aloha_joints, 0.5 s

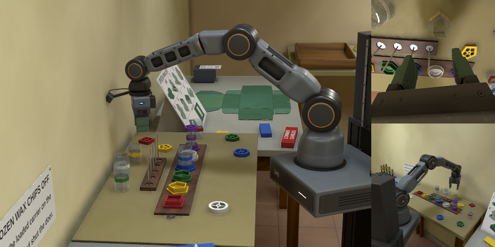R joints 32 44 68 0 69 -24, 544 -299 132, 0 0 -100, -14 -99 0, 60. Torso joints 496. Base. Camera 955 1569 758, -27 -91 -31, -95 30 -3
[0.554, 0.768, 1.179, 0.003, 1.196, -0.412, 0.64, 0.496, 0.000, 0.000, 0.000]

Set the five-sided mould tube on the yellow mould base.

[0.569, 0.943, 0.999, 0.001, 1.199, -0.556, 0.64, 0.496, 0.000, 0.000, 0.000]
